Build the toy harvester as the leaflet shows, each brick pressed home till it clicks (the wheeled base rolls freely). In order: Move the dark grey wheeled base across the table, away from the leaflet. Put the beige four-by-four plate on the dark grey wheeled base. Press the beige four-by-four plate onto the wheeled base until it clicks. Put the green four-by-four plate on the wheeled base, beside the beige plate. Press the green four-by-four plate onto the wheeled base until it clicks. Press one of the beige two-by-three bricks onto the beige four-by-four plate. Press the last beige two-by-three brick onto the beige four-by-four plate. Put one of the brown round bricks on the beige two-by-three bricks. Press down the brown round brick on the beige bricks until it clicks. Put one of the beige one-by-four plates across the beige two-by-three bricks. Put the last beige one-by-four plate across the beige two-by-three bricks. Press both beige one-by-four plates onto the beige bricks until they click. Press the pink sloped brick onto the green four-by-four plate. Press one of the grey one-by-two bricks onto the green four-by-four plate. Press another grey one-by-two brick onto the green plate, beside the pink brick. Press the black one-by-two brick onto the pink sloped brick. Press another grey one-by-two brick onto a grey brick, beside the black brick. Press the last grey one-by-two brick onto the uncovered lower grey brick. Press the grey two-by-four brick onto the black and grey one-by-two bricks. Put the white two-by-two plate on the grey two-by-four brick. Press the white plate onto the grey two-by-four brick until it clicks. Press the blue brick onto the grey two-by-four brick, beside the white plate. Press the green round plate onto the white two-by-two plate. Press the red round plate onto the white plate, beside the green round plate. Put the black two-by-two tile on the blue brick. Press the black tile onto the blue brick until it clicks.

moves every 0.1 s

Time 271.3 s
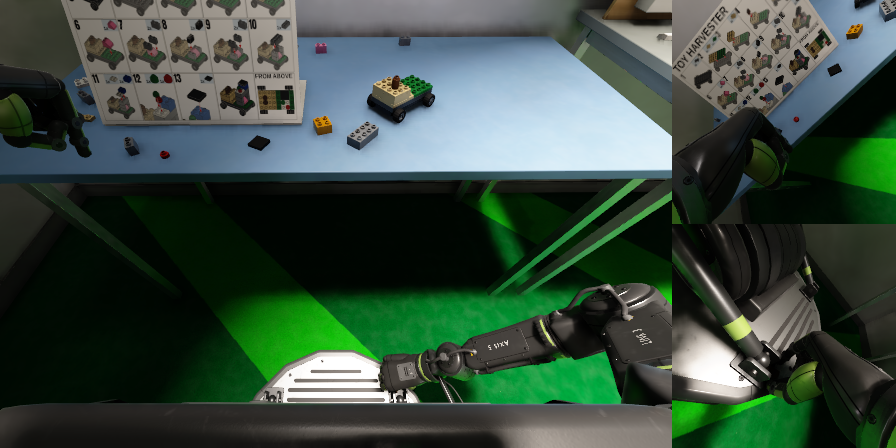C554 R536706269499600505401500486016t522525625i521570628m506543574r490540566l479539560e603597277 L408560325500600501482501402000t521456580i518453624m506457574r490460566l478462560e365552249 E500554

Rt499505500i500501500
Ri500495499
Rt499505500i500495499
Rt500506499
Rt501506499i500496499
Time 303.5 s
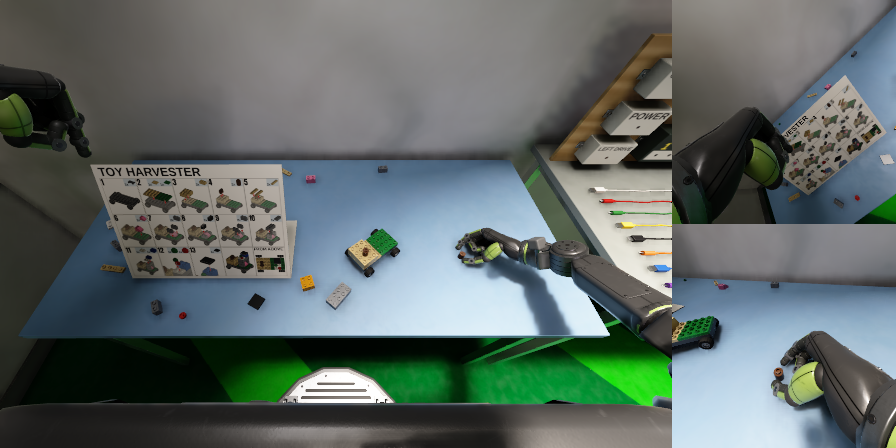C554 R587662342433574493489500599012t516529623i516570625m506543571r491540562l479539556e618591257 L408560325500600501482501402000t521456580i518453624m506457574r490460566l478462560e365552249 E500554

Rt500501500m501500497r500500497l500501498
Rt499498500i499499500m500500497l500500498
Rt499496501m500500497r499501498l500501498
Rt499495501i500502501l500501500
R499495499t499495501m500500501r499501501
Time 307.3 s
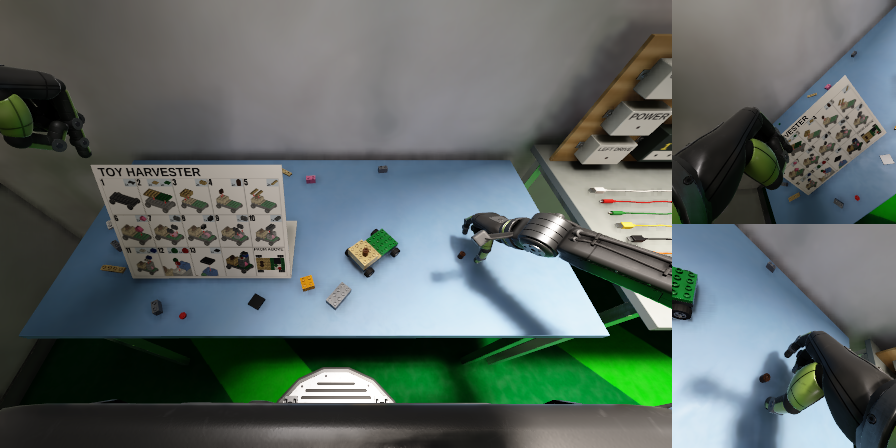C554 R586649342500600500491500600045t515505623i515586621m506543574r490540566l479539560e626571258 L408560325500600501482501402000t521456580i518453624m506457574r490460566l478462560e365552249 E500554

R500500499500502500500t501513483i501489485
R500500499500503500500i501491489
R500502499500505500500t500511490i501491497
R500503499501506500500t500511496i501490499
R500503499501507500500t501510499i501495500
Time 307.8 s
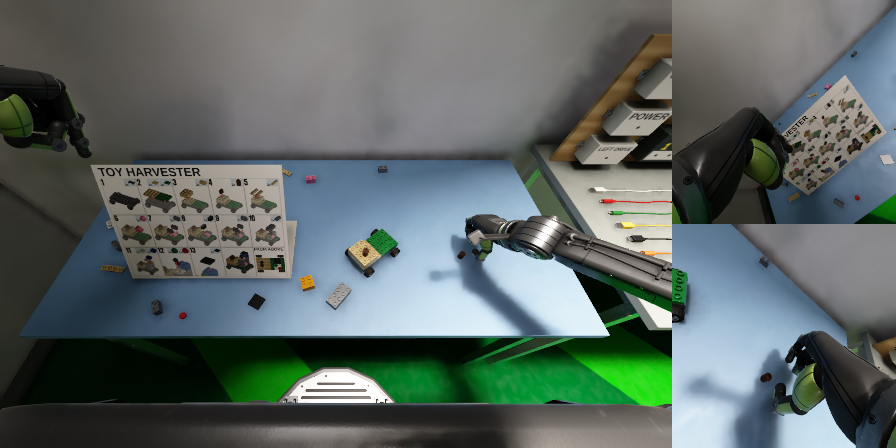C554 R586650341500600500498500600021t516520607i517570607m506543574r490540566l479539560e626572258 L408560325500600501482501402000t521456580i518453624m506457574r490460566l478462560e365552249 E500554

R501504499500507500500i500498500
R501504499500507500500t500498500i500499500r500500499l500500499
R501504498500506500500t500497500i500498501r500500501l500499500
R500504498500505500500t500501500r500500501
R500505499i500499500r500500501l500500501
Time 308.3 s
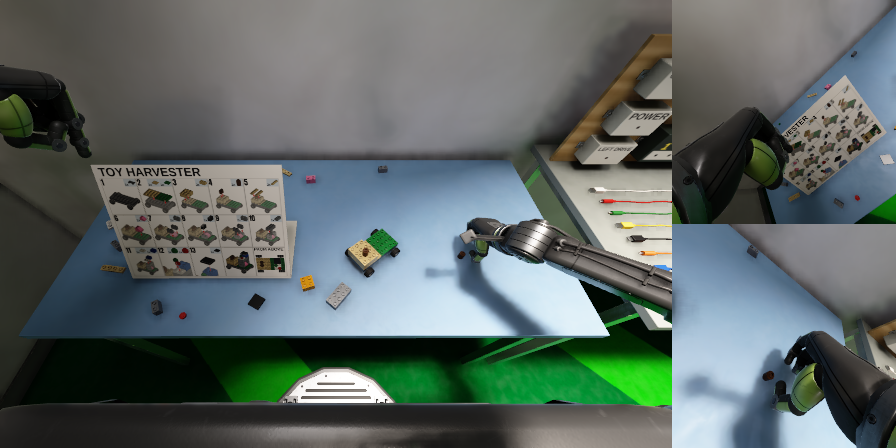C554 R586653341500600500510500599015t517525607i517566608m506543574r490540566l478539560e625575258 L408560325500600501482501402000t521456580i518453624m506457574r490460566l478462560e365552249 E500554

R500505499t500504500
R500504499t500501499i500497499r500500499l500501499
R500504499500501500500t500502500i500499500l501500500
R500505499t500501499i500498499l501500499
R500504499t501501500i500501500l501500500
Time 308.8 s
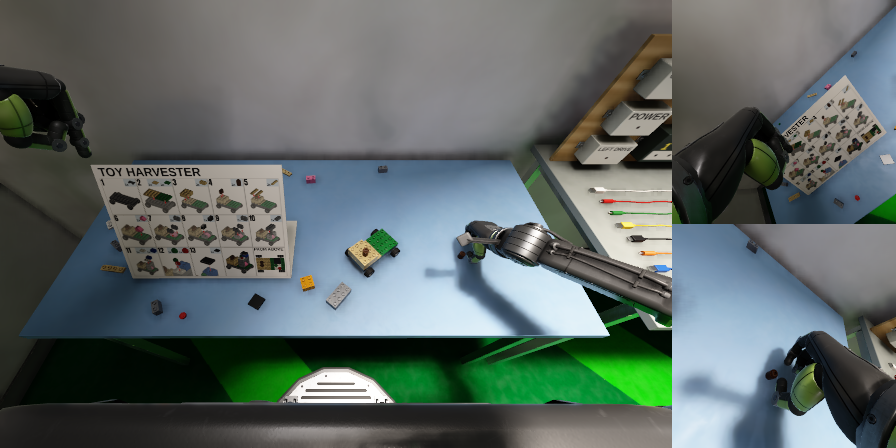C554 R586656341500600500511500599011t517528606i518565607m506543574r490540566l479539559e624577259 L408560325500600501482501402000t521456580i518453624m506457574r490460566l478462560e365552249 E500554

R500502499
hold
hold
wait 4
R500502500
R500505500
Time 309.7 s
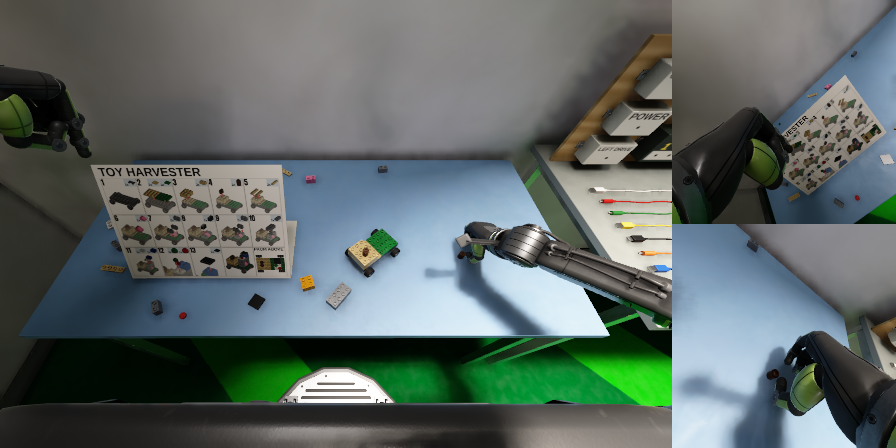C554 R586658341500600500511500599011t518528606i518566607m506543574r490540566l479539559e624577259 L408560325500600501482501402000t521456580i518453624m506457574r490460566l478462560e365552249 E500554

R500507500500500499500
R500508499e498502504
R500508499
R500506499
R500505498
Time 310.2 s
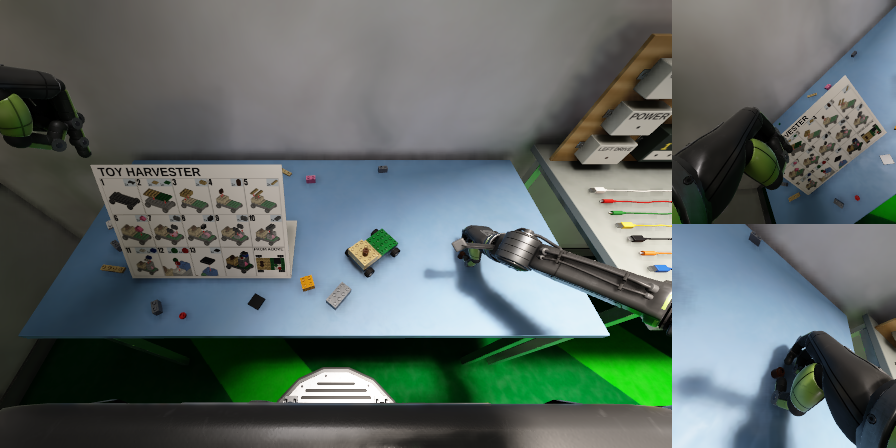C554 R586662341501600500511500599011t518528606i518566607m506543574r490540566l479539559e623579260 L408560325500600501482501402000t521456580i518453624m506457574r490460566l478462560e365552249 E500554

R500503499
R500502500
hold
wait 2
Rt500505500i501495500
hold
